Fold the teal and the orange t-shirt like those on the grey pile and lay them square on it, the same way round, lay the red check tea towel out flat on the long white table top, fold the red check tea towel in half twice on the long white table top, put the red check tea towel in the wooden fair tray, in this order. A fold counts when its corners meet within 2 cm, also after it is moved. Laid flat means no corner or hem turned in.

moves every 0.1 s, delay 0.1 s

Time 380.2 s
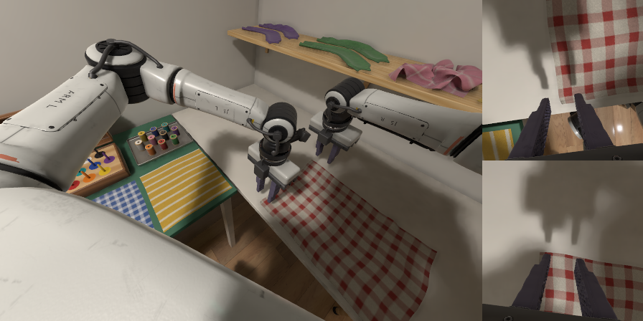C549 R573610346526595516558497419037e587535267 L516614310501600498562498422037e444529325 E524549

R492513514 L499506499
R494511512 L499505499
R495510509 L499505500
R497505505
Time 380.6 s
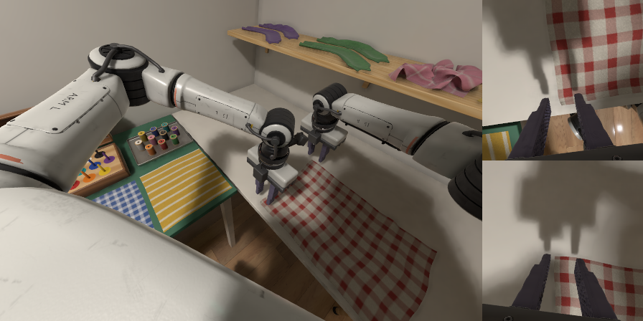C549 R569615352526595516559497419037e577539271 L516616309501600498562498422037e444531325 E524549

R499502501
hold
hold
R501504501 L500504500
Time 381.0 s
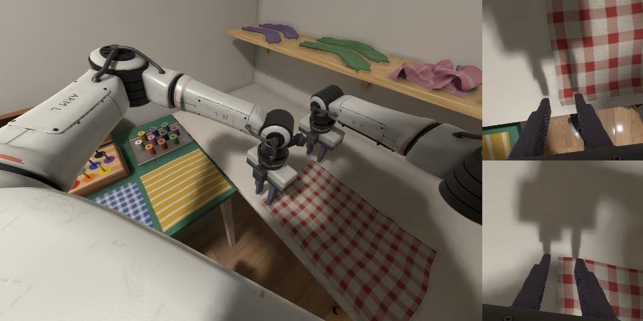C549 R569616353526595516559498419037e575540272 L516617309501600498562498422037e443531325 E524549

R501508501 L500509500
R501512501 L500512500
R501513501 L500513500
R501512501 L500513500
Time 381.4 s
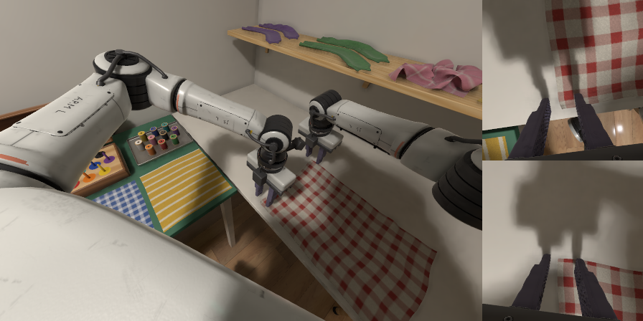C549 R569620353526595516559498419037e575542272 L516621309501600498562498422037e444533325 E524549

R501510501500500500495 L500511500500500500495
R501506500 L501505499
R501502499500500500491 L501503499500500500491
R502502498 L502503498
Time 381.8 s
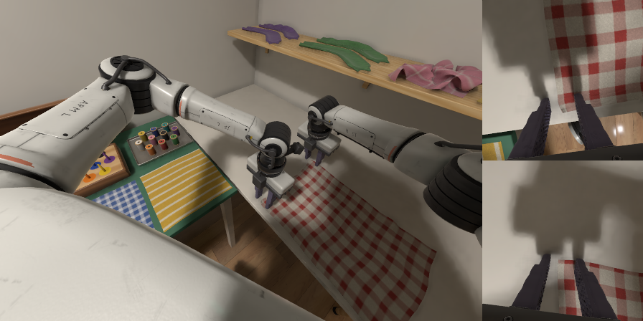C549 R570623354526595516559498419037e574544272 L516624309501600498562498422037e445535325 E524549

R502502498500500500495 L502503498500500500487
R502502498 L501503499500500500500
R502503499499500500493 L501503499500500500494
R502503498 L501503498
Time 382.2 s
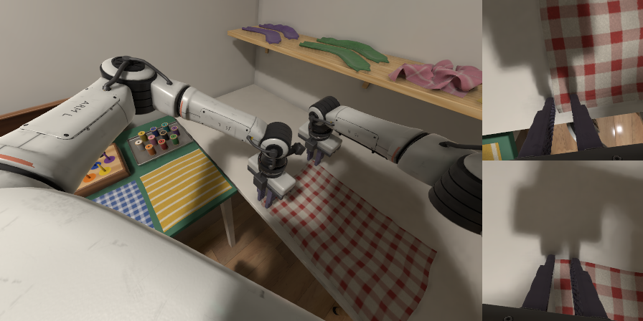C549 R570623353527595516559497419019e575544272 L517624308502600497562497422019e445535325 E524549

R501502498499500500497 L500503499500500500497
R502502498 L501503498
R502502498499500499494 L501503498499500500495
R502502498 L501503498
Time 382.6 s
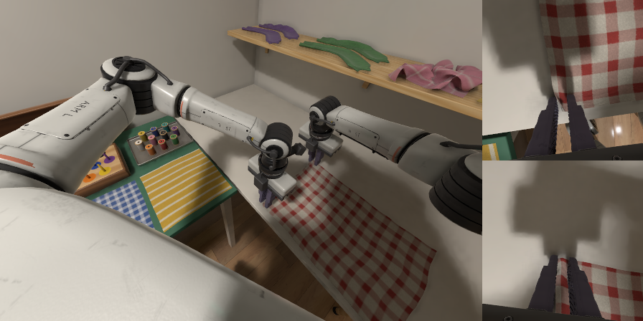C549 R571623352527595515558496419011e575544272 L518624308503600497562496422011e445535325 E524549

R502502498499501499497 L500503498499500499497
R503502497 L501503497
R503503498500500500503 L501503497
L501503497499501501500
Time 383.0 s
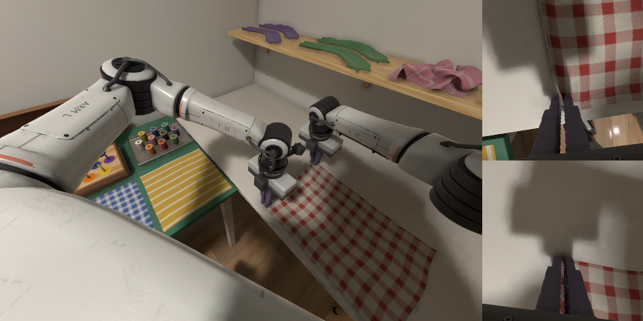C549 R571623351528595514558495419006e575544272 L518624307504600497562495422007e445536325 E524549

L500503498
hold
R502503499499500499497 L499503499500500500497
hold
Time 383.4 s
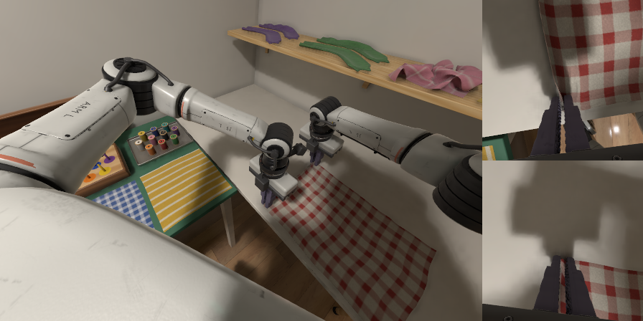C549 R571623351528595515558495419008e576544271 L518624307504600496562495422007e446536325 E524549

R502503499500501500500
hold
R501503500500500500504 L499503499499500501505
hold
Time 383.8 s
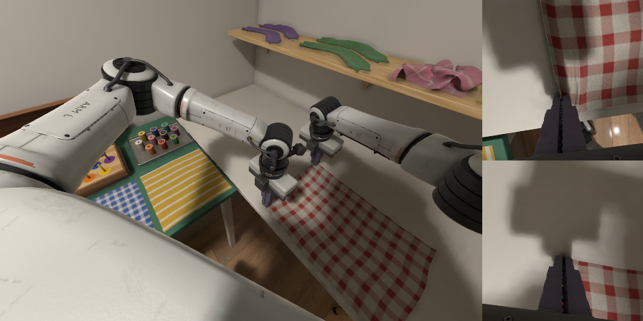C549 R571623351528595514558495419003e576544272 L518624307504600497562495422002e445536325 E524549

hold
hold
R500501500 L500500500500500500500
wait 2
L500501500
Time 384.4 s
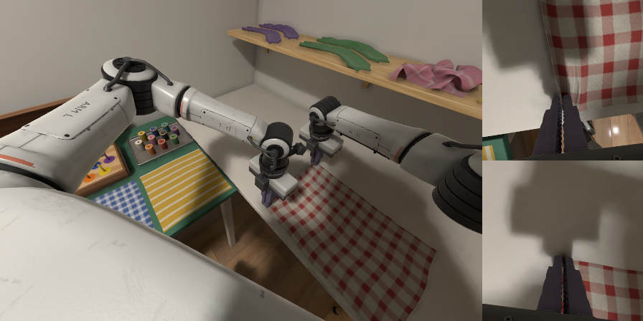C549 R571623351528595514558495419004e576544271 L518624307504600496562495422004e445536325 E524549

hold
R501501500500500500495 L500501500500500500495
hold
hold
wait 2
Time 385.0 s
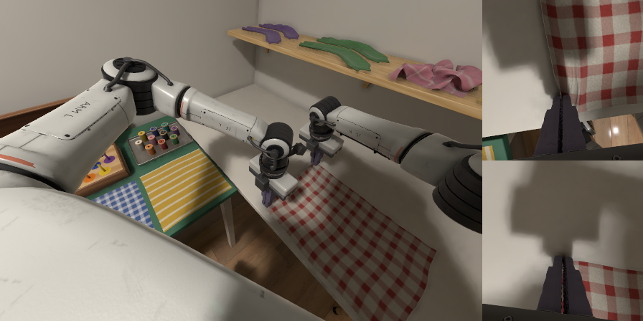C549 R571623351528595514558495419002e576544271 L518624307504600496563495422002e445536325 E524549

hold
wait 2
R503497497 L502497497
R505493494501500500500 L504493494500500501500
R508490491 L507490491501500501500
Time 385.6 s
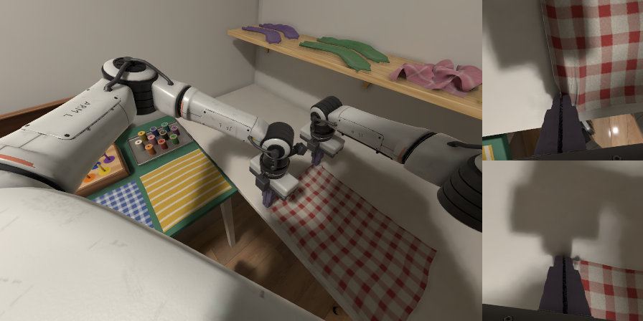C549 R572622350528595514558495419002e577543271 L519623306504600496563495422002e446535325 E524549

R509488489501500500500 L508488489501500501500
R509486488502499500500 L508486488501501501500
R509485487 L509485488
R510484486502500500500 L510484486501500502500
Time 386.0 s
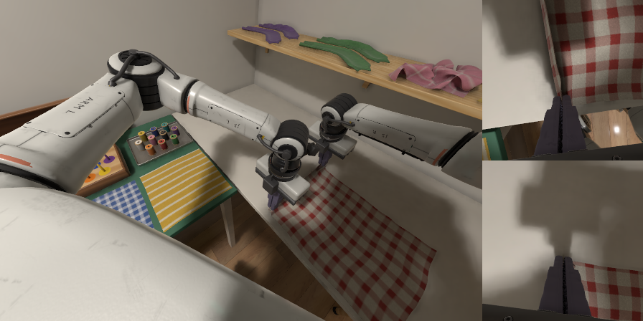C549 R576617345528594517559498419002e587539267 L522617302502600498562497422002e450533325 E524549

R511483485 L510483486501500502500
R512482484501499500500 L511482485501500501500
R512481484502499500500 L511481484501500501500
R513480483502500500500 L512480483501500501500
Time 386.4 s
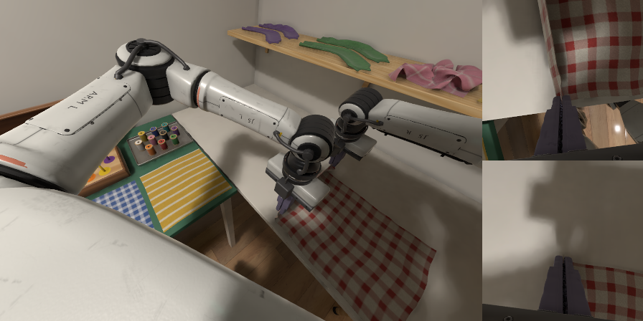C549 R580609338528594520560500420002e597534261 L527610295500600500562500422002e457529323 E524549

R513479482502500500500 L513479482502500502500
R513478482502499500500 L513478482
R513479482502499500500 L513478482501500502500
R513479483 L513479483501500501500
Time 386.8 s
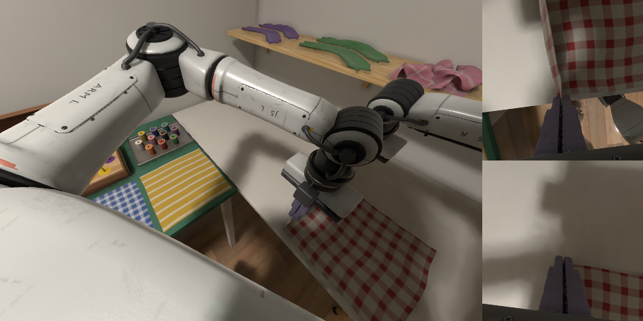C549 R586599330528593524560503420002e606529252 L533600288498600502562503422002e466523320 E524549

R513480483501500500500 L512480483502500501500
R512481483502499500500 L511481484502500501500
R512482484502499501500 L511483484501500501500
R511484486502499501500 L511484485501500501500
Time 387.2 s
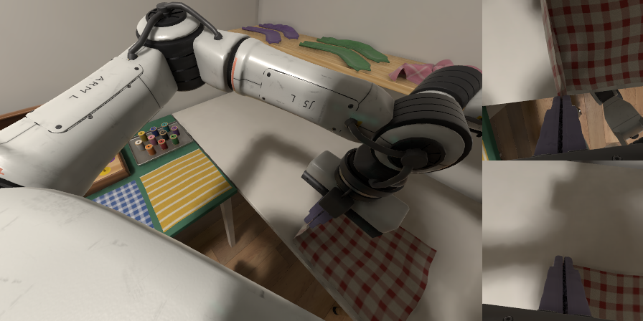C549 R591591323527592527561506421002e613525243 L538591280497600505562506422002e475518315 E524549

R510485486 L510485487501500501500
R509486487501500500500 L509486487501500501500
R509488488501500500500 L508488488501500501500
R508489489501499500500 L508489490501500501500
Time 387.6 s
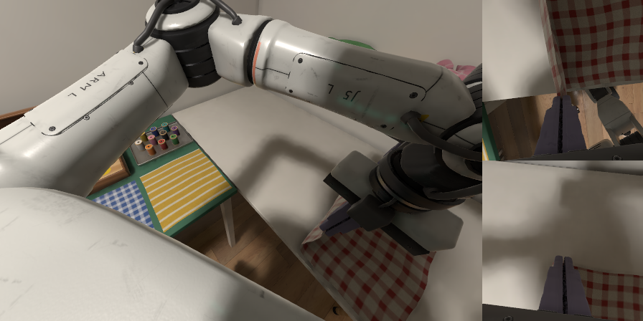C549 R596584317526592529562508422002e618523234 L542585274495600506562508422002e481514310 E524549

R507490490 L507490491501500501500
R506492492501500501500 L506492492501500501500
R505494494 L505494493
R503497496501500500500 L503496496
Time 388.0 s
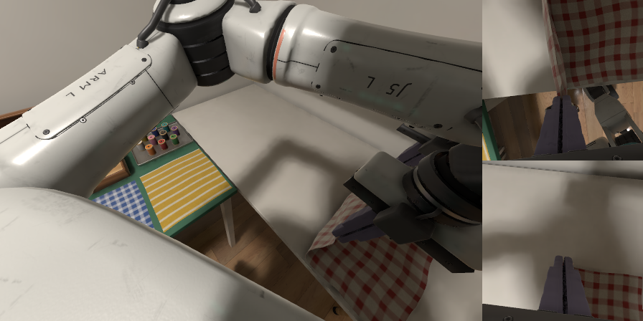C549 R599580313525592531562510422002e621522228 L545581270494599508562510422002e486512306 E524549

hold
hold
hold
hold
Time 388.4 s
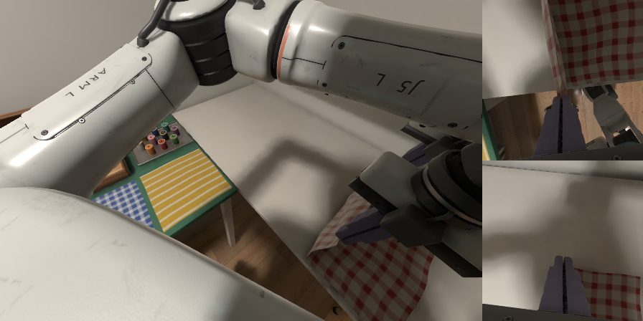C549 R599580312525591532562510422002e621522227 L546580270494600508562510422002e487511305 E524549

R500500501
R499500502 L499500501 B500500499
B500500497
R499500501500499500500 B500500495
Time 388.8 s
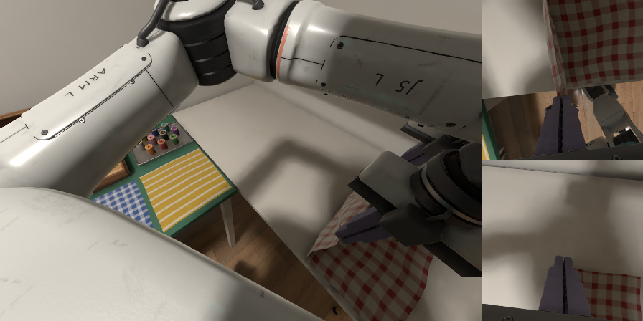C549 R599580313525592532562510422002e621522227 L545580270494600508562510422002e486511305 E524549

R498500502 L499500501501499501500 B500500494
R497500503500499500500 L498500502 B500500493
R496500505500499500500 L497500502500499500500 B500500492
R495499506500499500500 L497500503 B500500490
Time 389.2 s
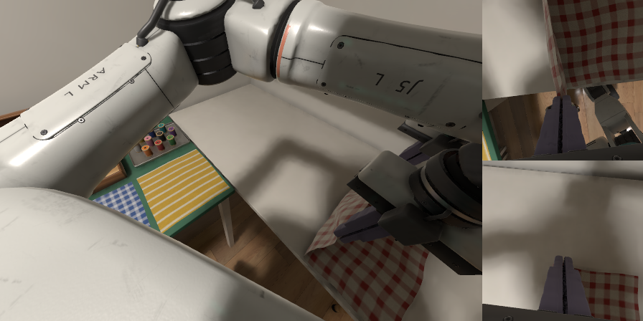C549 R598580314525592532563510423002e621522228 L545580271493599508562511423002e486511305 E524549

R494499506500498500500 L497500503500498500500 B500500488
R494500507 L496500503e496495501 B500500487
R492500508501498500500 L495500504500498500500e494496503 B500500486
R491500509501497500500 L494500505500497500500 B500500485
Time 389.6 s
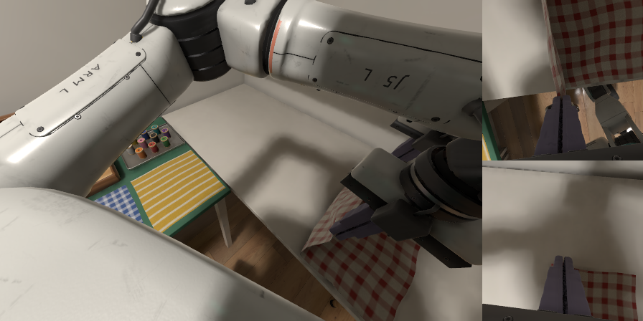C549 R595580316524592532565509425002e619521232 L543580272493599508564511424002e484510306 E524549

R490500510500497500500 L494500505500497500500 B500500484
R489500511500497500500 L494500505500497501500 B500500483
R488500511500497500500 L493500506500497501500 B500500481
R487500512500497500500 L492500506500497500500 B500500480
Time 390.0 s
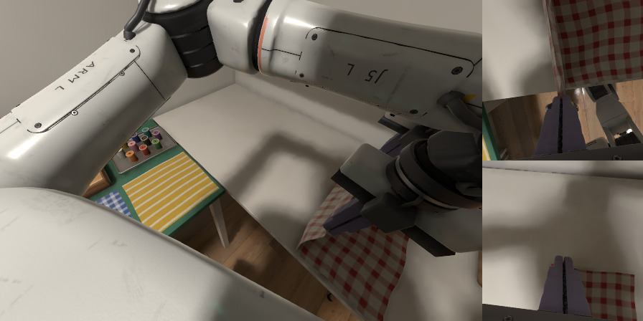C549 R590580321522591534568510428002e617521236 L541580274492599508568511427002e481510308 E524549

R486500512500496500500 L492500506500496500500 B500500480
R485500513500496500500 L491500506500496500500 B500500479
R484501513501496500500 L491500507500496500500 B500500478
R483500514501496500500 L491500507500496500500 B500500477
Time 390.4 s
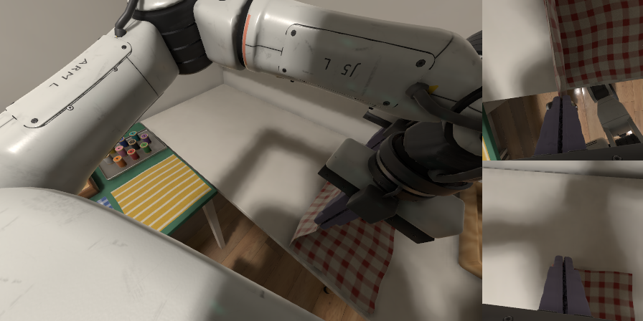C549 R584580326521592534572509432002e613521242 L537580277493599507572510431002e477510310 E524549

R483500514500495500500 L490500507500496501500 B500500477
R482500514500495500500 L489500506500496501500 B500500477
R481500514501495500500 L489500507500495500500 B500500476
R480499514501496500500 L489500507500495500500 B500500476
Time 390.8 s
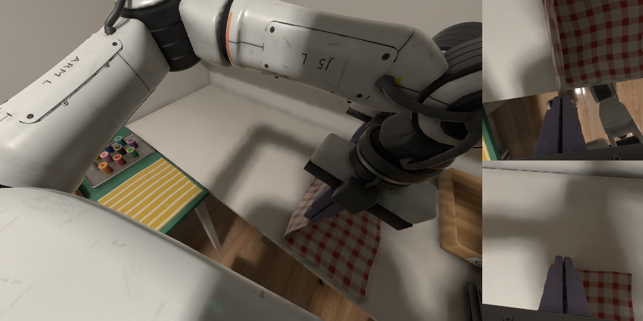C549 R576580332518592536577509437002e609521248 L532580280492599507576511436002e473510313 E524549

R480500514500496500500 L488500506500495500500 B500500476
R479500513500495500500 L488500506500495501500 B500500475
R479500513500495500500 L488500506500495501500 B500500475
R479500513500495500500 L488500506500496500500 B500500476
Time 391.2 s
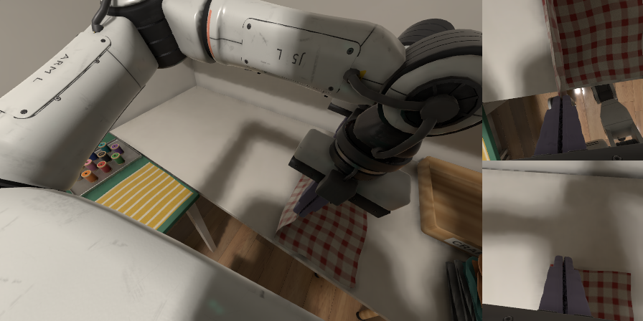C549 R567580338516591537581509442002e603521254 L527580283491599506581511442002e468510315 E524549

R478500513501495501500e486498512 L488500506500495500500 B500500476
R478500512501495500500e486497511 L487500506500495500500 B500500476
R479500511500495500500 L488500505500495500500 B500500476
R478500511500495500500 L488499505500495500500 B500500477
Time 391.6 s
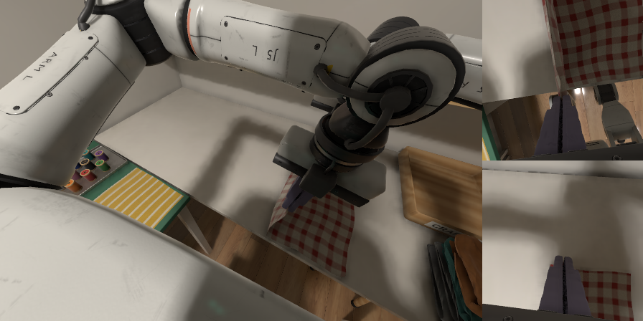C549 R558580344513591538585509449002e597520260 L522581286491599506585510448002e462510317 E524549

R478500511500495500500 L488500505500495501500 B500500478
R478500510501495500500 L488500505500496501500 B500500478
R479500509501496500500 L488500504500496500500 B500500479
R480500509500496500500 L488500504500496500500 B500500480
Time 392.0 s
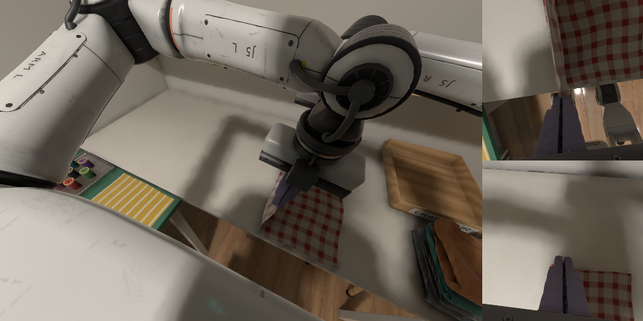C549 R548580348510591539589510455002e590521264 L517581288490599505588511454002e457510319 E524549

R479499508500496501500 L488500504500496500500 B500500481
R480500507500496500500 L489500503500496501500e489497501 B500500481
R482500507500496500500 L490500502500496501500e489497501 B500500482
R483500506501496500500 L490500503500496500500e489499501 B500500484
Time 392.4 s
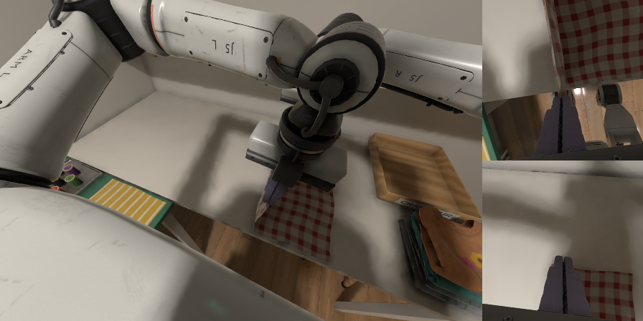C549 R539580352508592539591509460002e583521268 L512580289490599504591511460002e451509320 E524549

R483500506501496500500 L490500503500496500500e489501502 B500500485
R483500506500497500500 L491500502500497500500e490499501 B500500486
R485500505500497500500 L492500501499497500500 B500500487
R486500504500497500500 L492500501499497500500 B500500489
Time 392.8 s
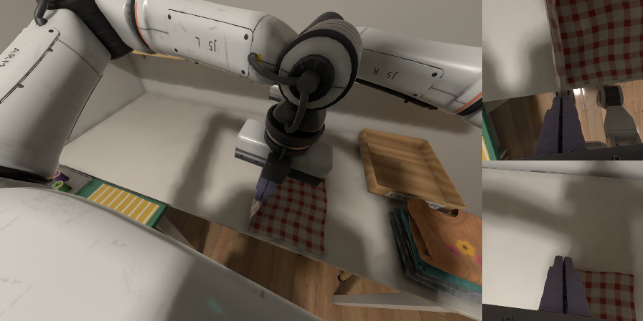C549 R532580354506592540593509465002e578521270 L508580290490599504593510464002e447509320 E524549

R487500503500497500500 L493500501500498500500 B500500490
R488500503 L494500501500498501500 B500500492
R490500503501498501500 L495500501500498501500 B500500493
R492500503 L495500501500498500500 B500500495
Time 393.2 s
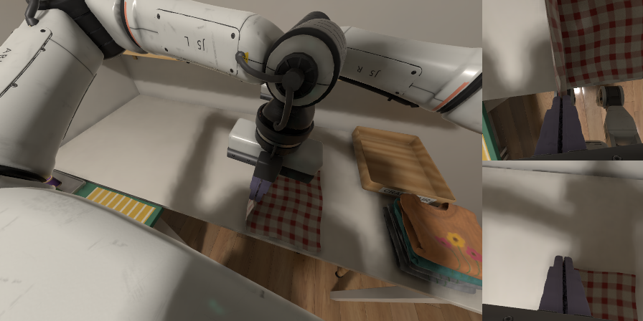C549 R527580356504592540594509469002e573522272 L505580291490599503594511468002e444509321 E524549

R494500502500498500500 L496500501 B500500496
R494499501 L497499501500499500500 B500500497
R495500501
R497500501 L498500500500499500500
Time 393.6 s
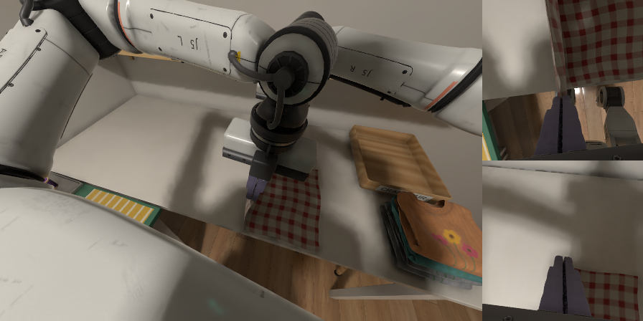C549 R524579356503591540595510471002e571522272 L503580291490599503595510470002e442509321 E524549

R497500501500499500500
L499500500
hold
hold
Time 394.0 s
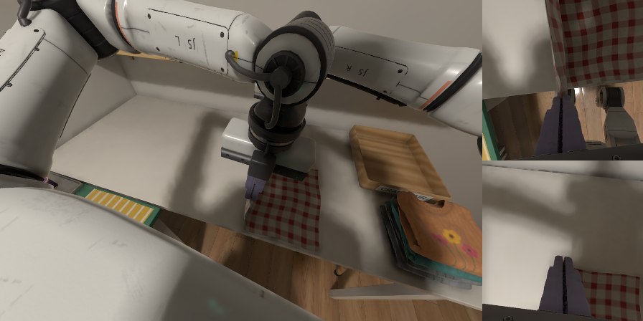C549 R523579357503592540595510472002e570522273 L503580291490599503595510471002e442509321 E524549

hold
hold
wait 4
R504503499 L504503499
R508506497500500501500 L508506497
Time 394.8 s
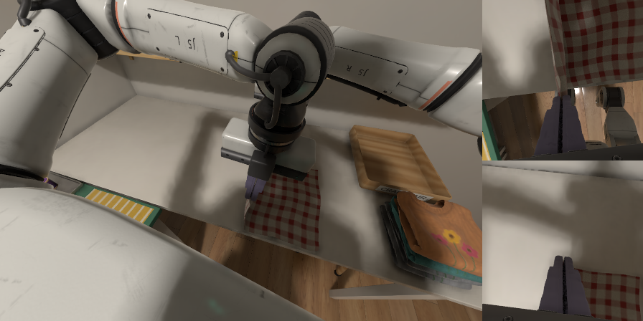C549 R523580356503592540595510472002e570522272 L503580291490599503595510470002e442509321 E524549

R510508497 L510508496500500501500
R511510497499499501500 L511510496
R513511496499499501500 L512511496501500501500
R514512495500499502500 L514512496501500501500
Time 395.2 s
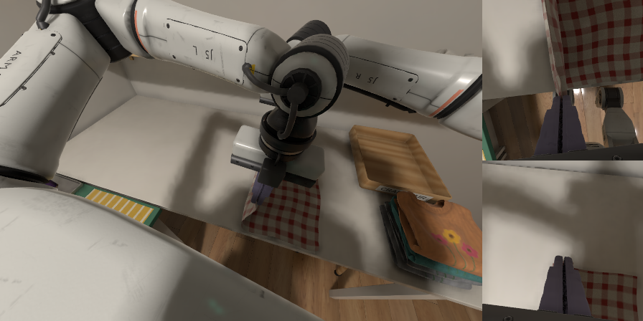C549 R527583355502592540595511472002e575524271 L507584290489599503595511470002e447510321 E524549

R515512495500499502500 L515512495
R515514495499499502500 L516513494500499501500
R516515495499499501500 L516515494501499502500
R517515494499499501500 L517515494
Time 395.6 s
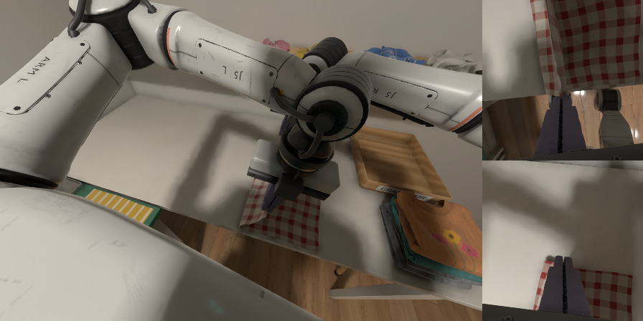C549 R533588353498592539595513473002e582527269 L513589288487599504595513471002e456513320 E524549

R517516494499499502500 L517516494500500501500
R518517494499498502500 L517517494500500501500
R518518494499498502500 L518517494501500501500
R518518494499499502500 L518518494501500502500
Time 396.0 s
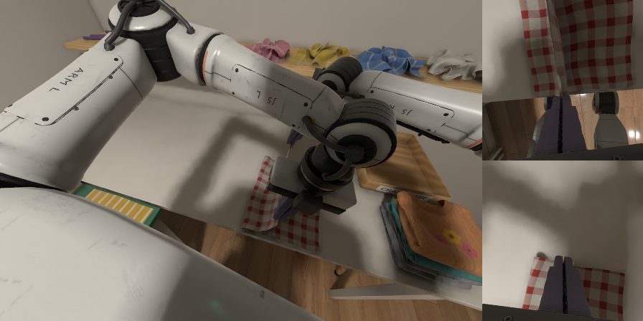C549 R541595350496592538596515475002e590531265 L521596285485599504594516471002e467516318 E524549

R518518494499499502500 L518519494
R518519494499499502500 L518519494500501501500
R517518495499499502500 L517518494501500501500
R516517495499499502500 L516517494501500501500
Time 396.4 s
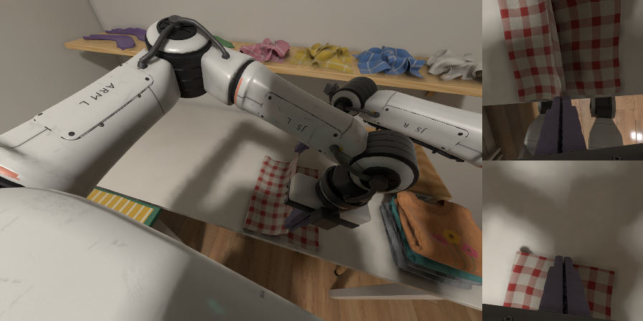C549 R549603348492593536596517476002e596536261 L529604282482598505594519471002e477521315 E524549

R515516495499499502500 L515516495500500501500
R513515495499499502500 L513515495500500501500
R512513496 L512513496
R511512496499500502500 L511512496501500501500
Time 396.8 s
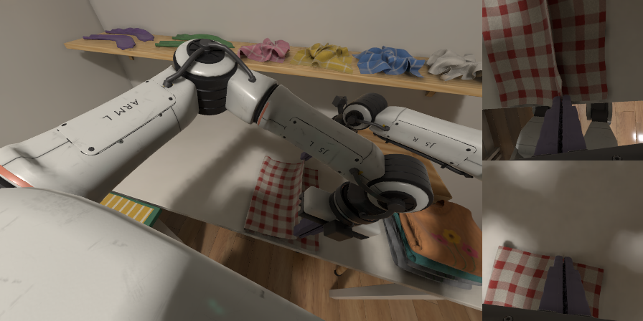C549 R555611346489593535595520478002e600540257 L535611280480598506594521472002e485526310 E524549

R511511497 L510511497
R510511497 L510510497500500501500
R508509497499499501500 L508509497500500501500
R507507498 L507507497
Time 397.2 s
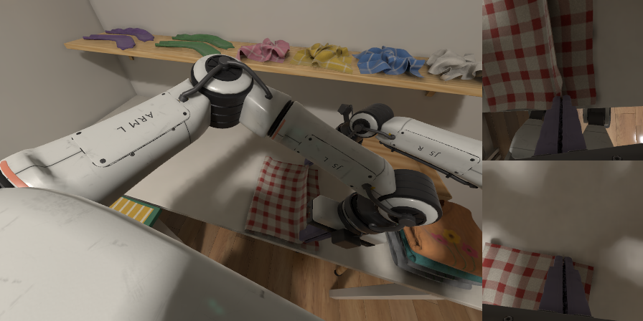C549 R560616344487593534595522477002e603543255 L540616279478597507593523472002e490530307 E524549

R506506498500500501500 L506506498
R505506498500500501500 L505506498500500501500
hold
hold
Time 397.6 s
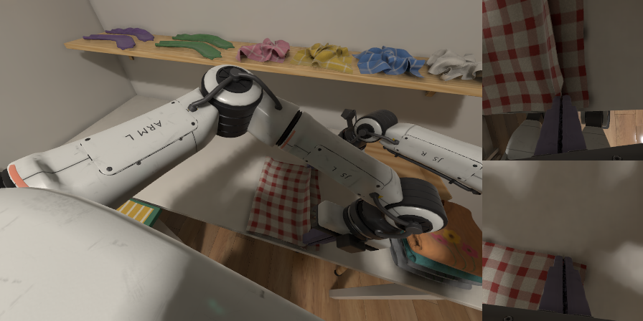C549 R562619343485593533595523478002e604545253 L543619278477597507593524472002e493532304 E524549

hold
hold
R502503499498500502500 L503503498500500499500
R504506498497500503500 L506505497500500498500
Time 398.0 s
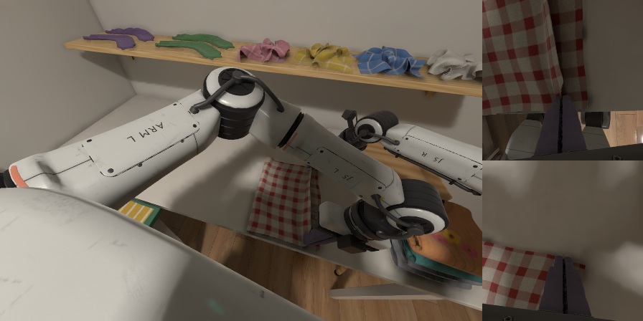C549 R563619343485593533595523478002e604545253 L543620278477597507593524472002e493532304 E524549

R505506498 L507506497499500498500
R506504498499500499510 L506505498499500498510
R505502499499500498500 L505503498499500498500
R504501499499501497522 L504501499499500497522
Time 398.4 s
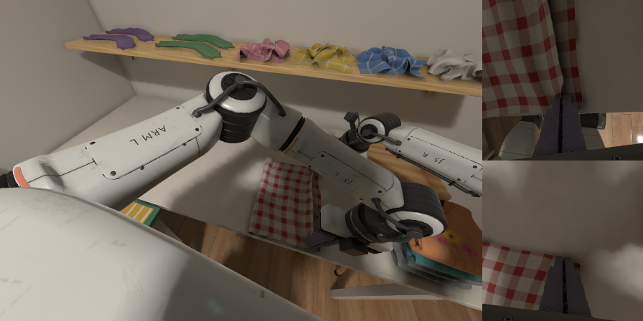C549 R565621342483594530594524477002e604546253 L545622277480598506593521472002e494534303 E524549

R505500499499501497500 L505499499499500496500
R506499498499501496504 L506499498499500496526
R508500497499501495500 L508500497499500496500e500497500
R510501497499501495500 L510501497499500496500
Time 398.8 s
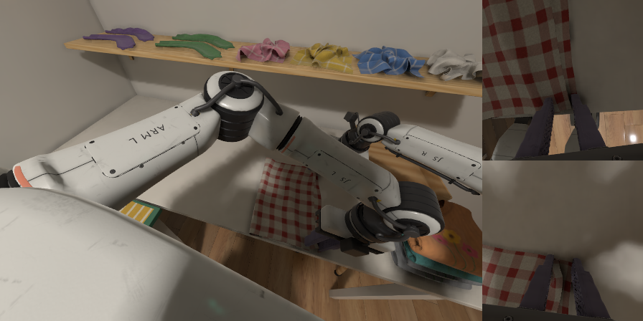C549 R567621342488595529595519476028e604545254 L547622276485599505594516471028e493534304 E524549

R512501497498501495500 L512501497498500495500
R513501496498502494500 L513501496498500493500
R513501496498502494500 L513501496498500493500
R512499496498501494503 L512499496498500494503
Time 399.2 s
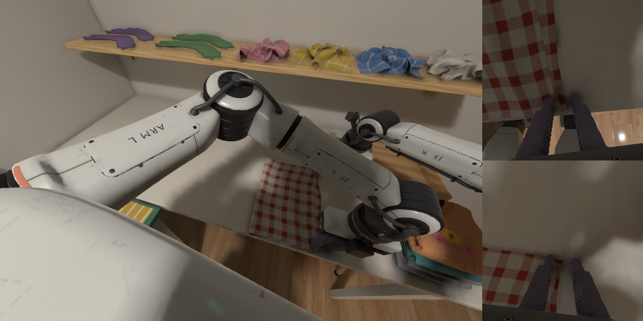C549 R572621340496596526596511473028e604543254 L552622274492600503595508471028e493534304 E524549

R509494497498501495500 L510494498498500495500
R506490498499501497500 L507489498499500497500
R503492499 L503491499
L501497499500500499503
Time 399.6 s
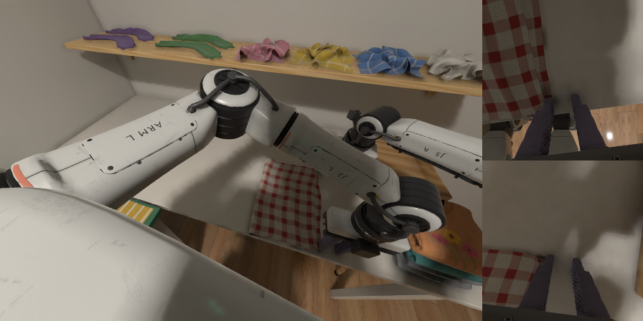C549 R576619339504597524596504472029e604541254 L557620273500600500596500471028e492533305 E524549

hold
R500500500 L500500501500500500500
L500500500
hold
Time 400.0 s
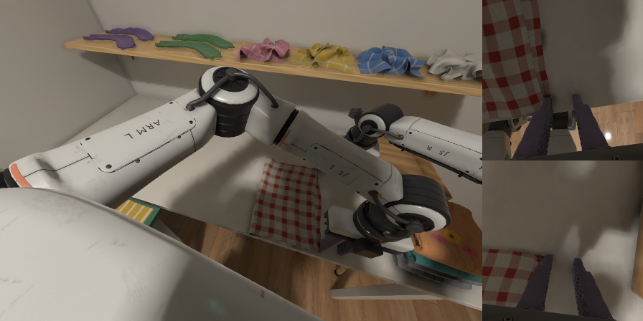C549 R576618339504597524596504472031e604540254 L557619273500600500596500471031e492533305 E524549

hold
hold
R501497500499501500500 L498496501500499500500
R501494499499503500500 L496492502500498499500
R500492499499504501500 L495489503500497499500
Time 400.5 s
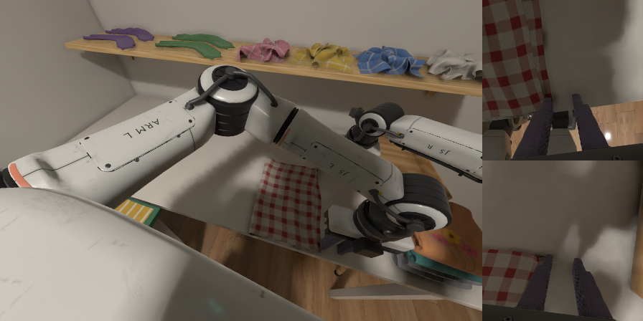C549 R577617339504597524595503470031e604540254 L556618273500600500596500472031e491532306 E524549

R501492498499504501500 L494488505500496499500
R502491498499505501500 L493488505499495499500
R501490498498505501503 L492487506499495499503
R501490499498506501500 L491487508500495499500
